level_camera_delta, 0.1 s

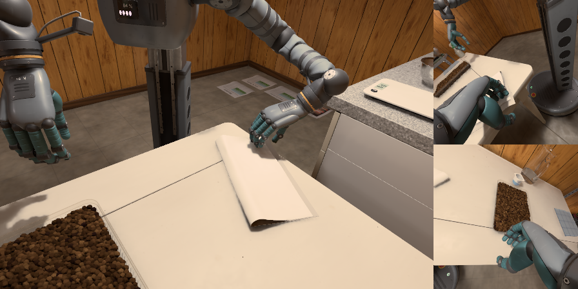R -263 304 391, 3 98 22, 26 20 -94, 36, tips 15 22 124, 21 73 125, 4 72 125, -12 73 122, -28 75 109. L 160 419 605, -14 99 9, 98 12 18, 44, tips 15 -18 124, 21 -76 125, 4 -77 125, -12 -77 121, -27 -78 109. Camera 1192, 3 60 80, 100 -6 0

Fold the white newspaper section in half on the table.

R501500500500500500499t500500500i500500501m500500500r500500500l500501500 L502506501499500509499t500500500i500499500m500500501r500500500l500500500
